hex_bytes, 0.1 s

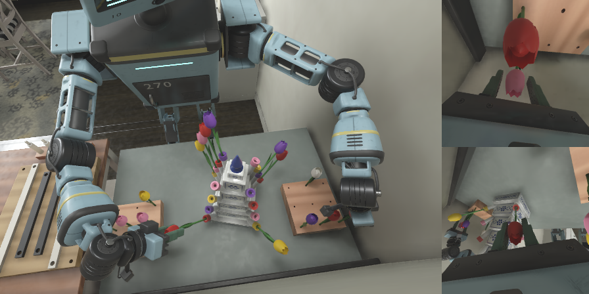R -155 654 121, 55 75 38, -83 41 38, 27. L 410 695 175, 46 89 -3, 5 0 100, 51. Base. Camera 853, -3 85 53, 100 3 0

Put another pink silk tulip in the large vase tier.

7FD80486A800800800C38800800800800800800BD6800800800
